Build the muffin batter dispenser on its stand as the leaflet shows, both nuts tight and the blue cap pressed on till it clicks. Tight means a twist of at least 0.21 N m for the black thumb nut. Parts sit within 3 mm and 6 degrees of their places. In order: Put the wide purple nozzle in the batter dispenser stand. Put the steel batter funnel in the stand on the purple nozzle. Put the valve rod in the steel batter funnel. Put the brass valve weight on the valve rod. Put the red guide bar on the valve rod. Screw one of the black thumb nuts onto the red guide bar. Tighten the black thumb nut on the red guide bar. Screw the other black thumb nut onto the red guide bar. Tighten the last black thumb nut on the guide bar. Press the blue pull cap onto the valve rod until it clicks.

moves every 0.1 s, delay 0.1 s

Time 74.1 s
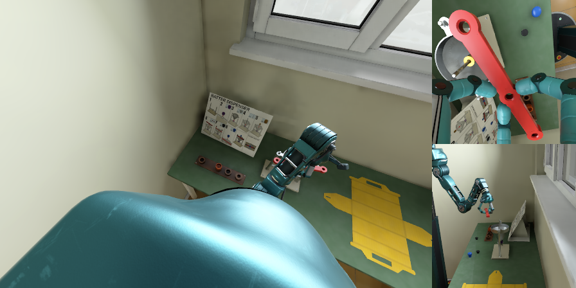C558 R586638313500600501405501469027t500481635i522513636m482510635e540632280

Ri490492493m506501498
Ri490492493m506501498
Ri490492493m506501498
Ri490491493m506501498
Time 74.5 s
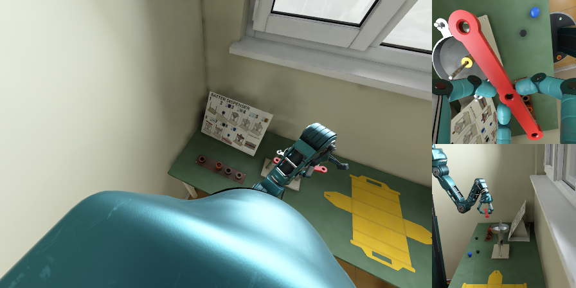C558 R585639312500600500405500469027t500481635i522513636m482510635e539632276

Ri490491493m506501498
Ri490491493m506501498
Ri490491493m506502498
Ri490491493m506502498
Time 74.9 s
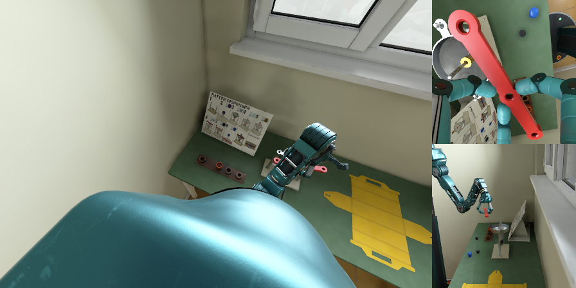C558 R586638312500600500405500469027t500481635i522513636m482510635e540632279

Ri490491493m506502498
Ri490491493m506502498
R500498500i490491493m506502498
R503496503500501500500i490491493m506502498
